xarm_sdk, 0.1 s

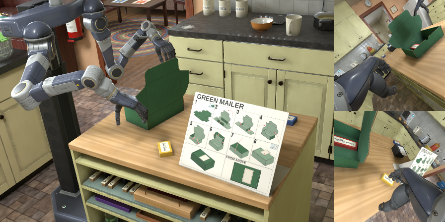R 573 -334 143, 0 0 -100, 81 58 0, 84, tips 15 -3 124, 21 96 126, 4 96 125, -12 96 122, -27 96 106. L 419 298 133, 34 -25 -91, -74 52 -42, 47, tips 15 -16 124, 21 -77 125, 4 -78 125, -13 -78 122, -27 -80 109. Base. Camera 1351 -1488 885, -42 78 -46, 90 43 -9
right.set_servo_cartesian([572.6, -334.2, 142.8, 180.0, -0.2, 125.5])
right.set_gripper_position(742)
right.move_thumb(15.3, -2.7, 124.3)
right.move_index(21.5, 96.1, 125.8)
right.move_middle(3.7, 96.0, 125.4)
right.move_ring(-12.3, 96.1, 121.6)
right.move_little(-27.3, 96.4, 106.2)
left.set_servo_cartesian([419.5, 297.5, 132.9, -155.0, -0.3, -125.1])
left.set_gripper_position(416)
left.move_thumb(15.5, -15.6, 124.1)
left.move_index(20.7, -77.4, 125.1)
left.move_middle(3.6, -77.8, 125.2)
left.move_ring(-12.9, -77.8, 121.7)
left.move_little(-27.3, -80.3, 108.9)
base.move(0.0, 0.0, 0.0)

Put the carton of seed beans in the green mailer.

right.set_servo_cartesian([621.0, -319.9, 131.8, 179.9, 0.5, 124.0])
right.set_gripper_position(740)
right.move_thumb(15.3, -2.1, 124.4)
right.move_index(21.5, 96.3, 125.8)
right.move_middle(3.8, 95.7, 125.4)
right.move_ring(-12.3, 95.7, 121.5)
right.move_little(-27.3, 96.5, 106.1)
left.set_servo_cartesian([420.2, 297.2, 132.7, -155.1, -0.3, -125.1])
left.set_gripper_position(417)
left.move_thumb(15.4, -15.6, 124.1)
left.move_index(20.6, -76.8, 125.1)
left.move_middle(3.2, -77.9, 124.8)
left.move_little(-27.6, -79.8, 109.0)
base.move(0.1, -0.1, 0.0)
